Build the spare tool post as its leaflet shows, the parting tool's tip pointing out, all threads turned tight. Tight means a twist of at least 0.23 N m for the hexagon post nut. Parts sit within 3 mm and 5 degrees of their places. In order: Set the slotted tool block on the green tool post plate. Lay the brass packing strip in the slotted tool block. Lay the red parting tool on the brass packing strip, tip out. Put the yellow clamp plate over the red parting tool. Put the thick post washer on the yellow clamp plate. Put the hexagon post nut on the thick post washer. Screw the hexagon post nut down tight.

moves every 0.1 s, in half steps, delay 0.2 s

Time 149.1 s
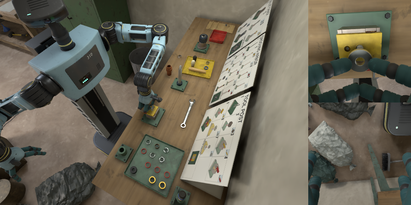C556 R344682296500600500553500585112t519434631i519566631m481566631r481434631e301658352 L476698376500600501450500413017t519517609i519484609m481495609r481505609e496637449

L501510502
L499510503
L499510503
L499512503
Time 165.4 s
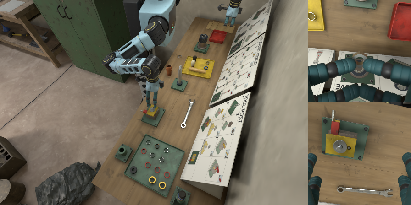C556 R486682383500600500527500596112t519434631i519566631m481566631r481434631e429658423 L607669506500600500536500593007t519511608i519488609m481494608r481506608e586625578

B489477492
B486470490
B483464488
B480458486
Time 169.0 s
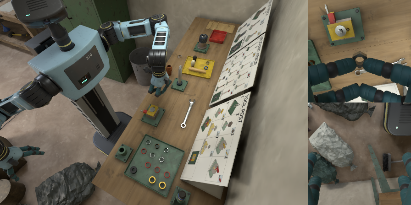C556 R341682297500600500554500584112t519434631i519566631m481566631r481434631e300658353 L494670378500600500562500578007t519511608i519488609m481494608r481506608e496626454

L473592470
L472598468499498498500
L472596468
L474586471
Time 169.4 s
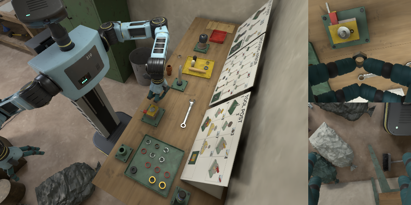C556 R341682297500600500554500584112t519434631i519566631m481566631r481434631e300658353 L491681374500600501562500578007t519511608i519488609m481494608r481506608e496631449

L479572478
L487548487
hold
L496508501
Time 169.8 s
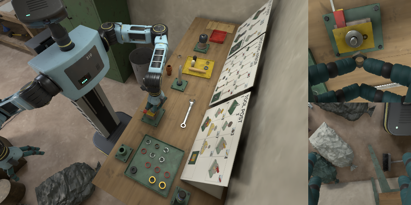C556 R341682296500600500554500584112t519434631i519566631m481566631r481434631e300658353 L487696369500600501561499579007t519511608i519488609m481494608r481506608e495636445

hold
hold
hold
hold
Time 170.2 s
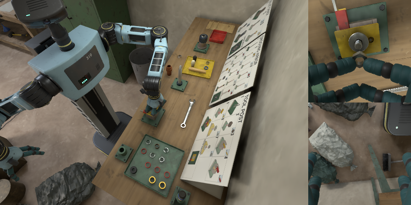C556 R341682296500600500554500584112t519434631i519566631m481566631r481434631e300658353 L487697369500600500561500579007t519511608i519488609m481494608r481506608e495637444

hold
L501498504
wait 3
L494500506
L489504509t500495498i500509494
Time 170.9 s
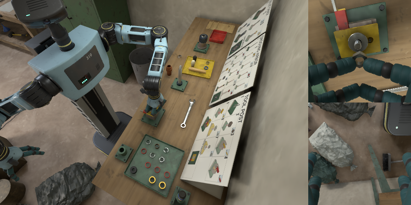C556 R341682297500600500554500584112t519434631i519566631m481566631r481434631e300658353 L487697369500600500561500579007t519511608i519489609m481494608r481506608e495637445

L486506512
L488508510
L490510507
L493510504
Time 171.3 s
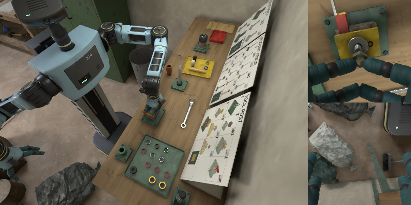C556 R341682297500600500554500584112t519434631i519566631m481566631r481434631e300658353 L485698370501600500561500579006t519512610i519489608m481494608r481506608e495637446

L498510504
L498508504
L499508503
L499508503
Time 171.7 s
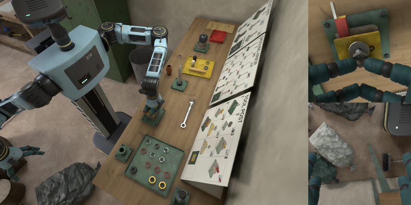C556 R341682296500600500554500584112t519434631i519566631m481566631r481434631e300658353 L485699370500600500561500579006t519512610i519489608m481494608r481506608e495638446

L499510503
L499510503t500494495i500506496
L499512503
L499510503498500501500t500493494i500504500
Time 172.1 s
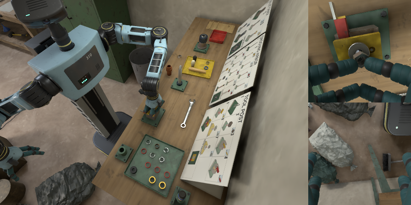C556 R341682297500600500554500584112t519434631i519566631m481566631r481434631e300658353 L484700370500600500561500579006t519513611i519491605m481494608r481506608e495639446

L499510503
Lt500492493i500501504
L501508504
hold
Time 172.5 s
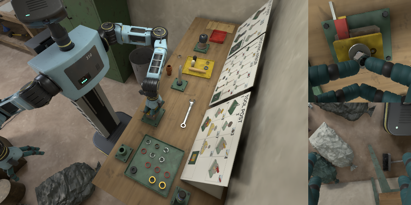C556 R341682296500600500554500584112t519434631i519566631m481566631r481434631e300658353 L484701370500600500561500579005t519513611i519492603m481494608r481506608e495639446

hold
L501504504
L499500503
L499496503
